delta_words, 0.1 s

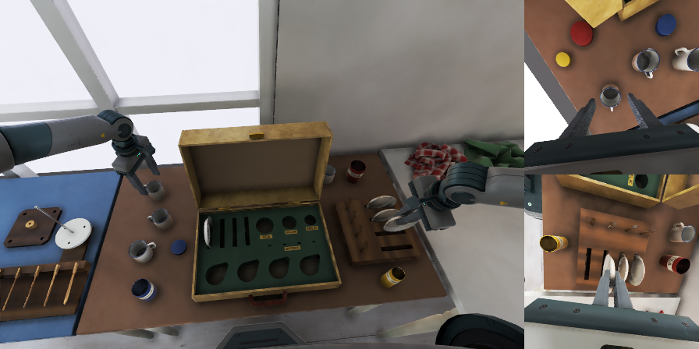R 413 675 344, -3 98 19, -9 -19 98, 9. L -392 712 506, 0 100 0, -22 0 -97, 76. Base. Head -5 53. Camera 802, 0 80 60, 100 0 0

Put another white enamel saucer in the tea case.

R left 15 up 60 ccw 3 close 9 L right 0 B500500500
